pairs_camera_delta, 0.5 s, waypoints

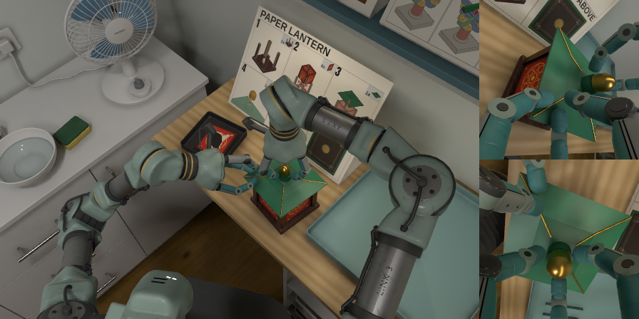R 103 24 1023, 9 55 83, 89 -41 18, 33, tips 0 -25 146, 21 13 146, -21 12 146. L 30 31 1055, 88 10 47, 43 -58 -69, 14, tips 0 15 146, 13 -8 146, -13 -8 147. Base. Camera 1033, -8 -55 -83

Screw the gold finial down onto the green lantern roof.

R: position x=+0 y=-1 z=+1 rotation rx=-3.6 ry=-21.2 rz=-31.6 grip=-12 thumb thumb_x=+0 thumb_y=+9 thumb_z=+0 index index_x=-2 index_y=-2 index_z=+0 middle middle_x=+5 middle_y=-3 middle_z=+0 | L: position x=+1 y=+3 z=+5 rotation rx=-0.1 ry=-0.5 rz=+0.3 grip=+11 thumb thumb_x=+0 thumb_y=+0 thumb_z=-1 index index_x=+1 index_y=-2 index_z=+1 middle middle_x=-3 middle_y=-18 middle_z=+2 | base forward=-1 left=+0 turn_left=+0.0
